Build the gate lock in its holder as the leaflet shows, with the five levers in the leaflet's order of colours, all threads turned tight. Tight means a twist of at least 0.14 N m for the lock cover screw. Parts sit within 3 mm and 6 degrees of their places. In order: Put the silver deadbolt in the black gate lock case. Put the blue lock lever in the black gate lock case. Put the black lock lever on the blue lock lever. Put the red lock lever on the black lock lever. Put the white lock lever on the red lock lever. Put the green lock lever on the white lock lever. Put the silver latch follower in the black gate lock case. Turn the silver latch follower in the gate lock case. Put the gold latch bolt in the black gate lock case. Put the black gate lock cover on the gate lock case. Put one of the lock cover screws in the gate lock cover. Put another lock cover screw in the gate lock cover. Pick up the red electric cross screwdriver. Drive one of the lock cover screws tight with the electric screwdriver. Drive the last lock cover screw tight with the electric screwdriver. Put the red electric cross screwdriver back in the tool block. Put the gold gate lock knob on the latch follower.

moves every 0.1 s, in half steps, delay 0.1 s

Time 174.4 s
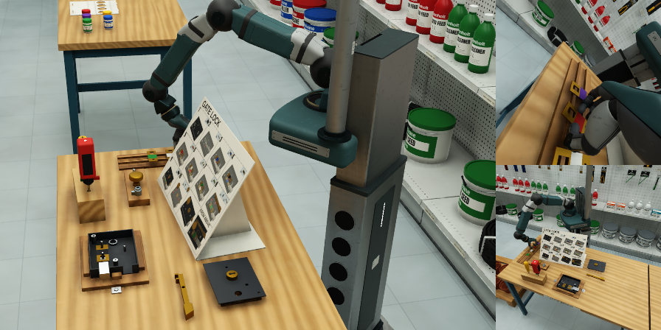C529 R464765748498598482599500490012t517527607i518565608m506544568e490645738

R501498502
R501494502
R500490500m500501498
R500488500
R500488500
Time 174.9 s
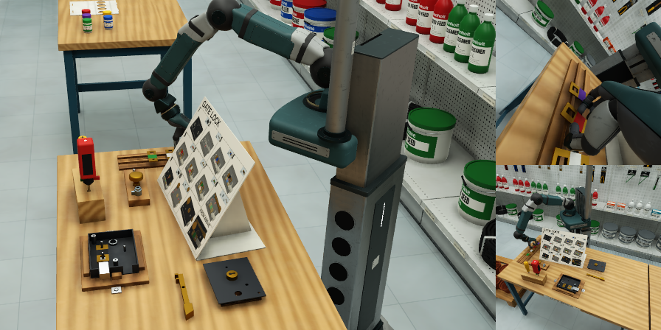C529 R464764748498598482599500490013t517527607i518565608m506544566e490644738

R501490502
hold
hold
R500500500
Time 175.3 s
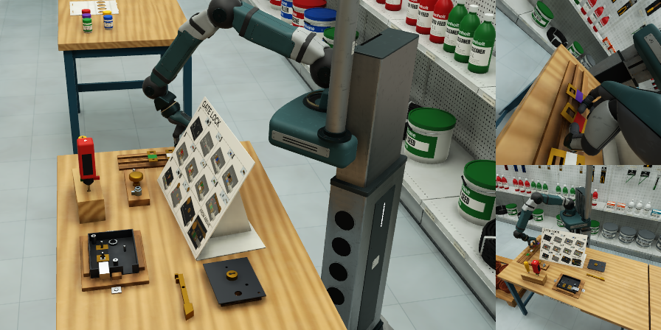C529 R464762748498598482599500490013t517527607i518565608m506545565e491642738

hold
R500496500500500500500
R497482499501498502500
R493468499496492506500
R474460500486472519500
R452458501476450534500
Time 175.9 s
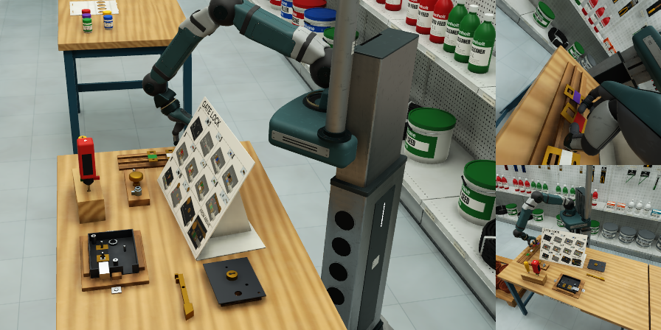C529 R463758748497598481600502492013t517527607i518565608m506545565e492639737

R437460501472436542500
R432462499476428545500
R431468497479424544500
R433476496483420542500
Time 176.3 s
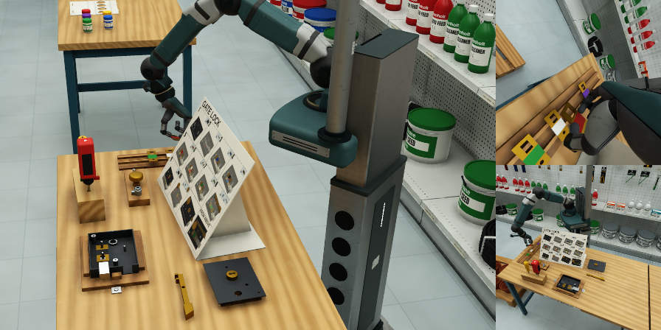C529 R450750747483590459590531532013t517527607i518565608m506545565e496631735

R433486496487418540500
R430492495493416540500
R429496491498414540500
R428498489503414538500
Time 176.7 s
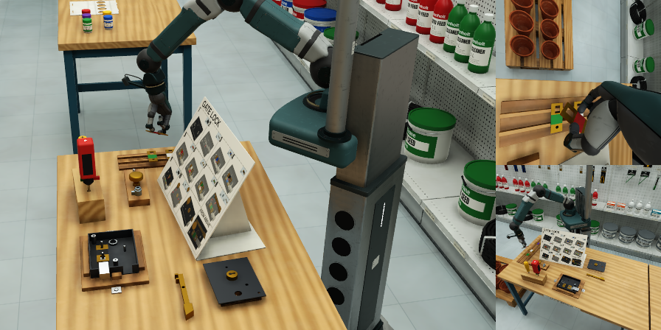C529 R436746745489580441545557569013t517527607i518565608m506545565e496629734

R427500488507412536500
R426502486512412534500
R427502481516412532500
R428504479521412530500
